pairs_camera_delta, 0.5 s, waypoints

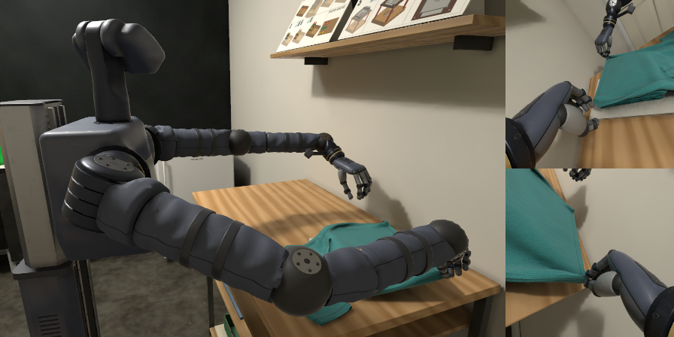R 446 240 754, 38 84 39, 35 -52 78, 0, tips 14 44 124, 21 54 127, 3 47 125, -12 47 121, -27 49 109. L 342 90 1086, 21 98 2, -55 10 83, 22, tips 15 -28 124, 21 -66 126, 4 -66 125, -13 -66 122, -28 -68 109. Base. Camera 1300, -1 -97 -26

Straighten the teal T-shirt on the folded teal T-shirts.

R: position x=+0 y=+0 z=+0 thumb thumb_x=+6 thumb_y=+38 thumb_z=-22 index index_x=-2 index_y=-26 index_z=-12 middle middle_x=+3 middle_y=-11 middle_z=-6 ring ring_x=+0 ring_y=+0 ring_z=+0 little little_x=+0 little_y=+1 little_z=+0 | L: position x=+25 y=+11 z=-24 rotation rx=+7.4 ry=-4.6 rz=-2.9 grip=+1 thumb thumb_x=+0 thumb_y=+0 thumb_z=+0 index index_x=+0 index_y=+0 index_z=+0 middle middle_x=+0 middle_y=+0 middle_z=+0 ring ring_x=+0 ring_y=-1 ring_z=+0 little little_x=+0 little_y=+0 little_z=+0 | base forward=+0 left=+0 turn_left=+0.0
